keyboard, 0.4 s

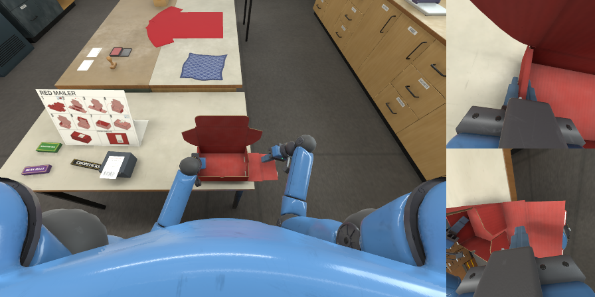R 208 733 360, -53 84 11, 85 53 6, 0. L -127 757 361, 0 86 51, 100 0 1, 13. Base. Head 0 60. Camera 1583, 0 87 50, 100 0 0

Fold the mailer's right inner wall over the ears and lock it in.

R> d81 f2 s12 i3 e2 j6 L> x9
